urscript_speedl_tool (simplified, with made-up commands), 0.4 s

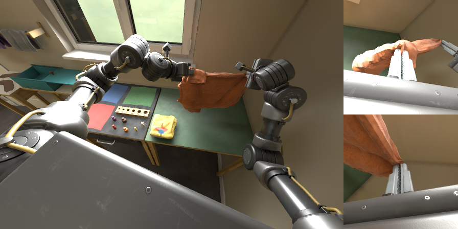R 367 319 478, 26 52 81, 14 -86 50, 3. L 89 312 485, 72 43 54, 70 -44 -57, 3. Base. Head 22 53. Camera 787, 0 80 60, 100 0 0

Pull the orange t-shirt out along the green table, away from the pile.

right: speedl(in_tool([0.000, 0.000, 0.000, 0.00, 0.00, 0.00]), a=5)
right: rq_move(242)
left: speedl(in_tool([0.000, 0.000, 0.000, 0.00, 0.00, 0.00]), a=5)
left: rq_move(252)
set_base([0.000, 0.000, 0.000])
set_head([0.00, 0.00])
